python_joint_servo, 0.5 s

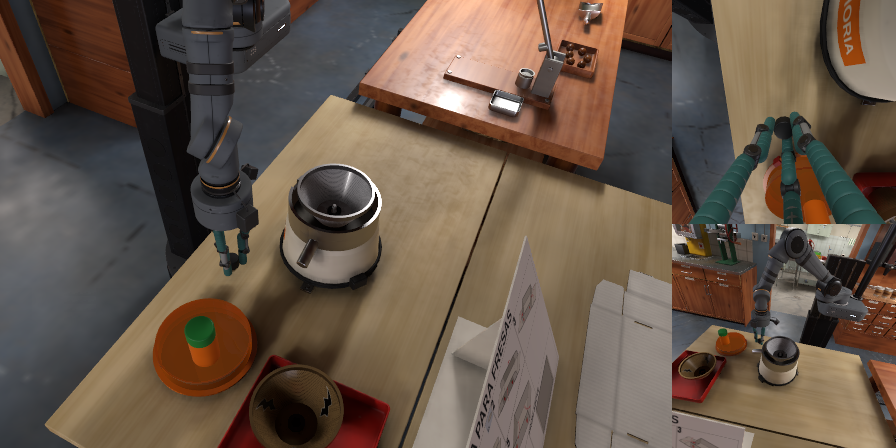R joints 43 19 49 109 -6 24 -23, 344 -430 46, 1 -1 -100, 71 70 0, 28. Torso joints 806. Camera 738 -919 835, -24 63 -74, 90 42 7
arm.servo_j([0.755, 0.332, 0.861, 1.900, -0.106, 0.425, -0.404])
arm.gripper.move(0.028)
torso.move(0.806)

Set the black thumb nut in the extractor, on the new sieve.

arm.servo_j([0.775, 0.173, 0.535, 1.933, -0.204, 0.771, -0.892])
arm.gripper.move(0.000)
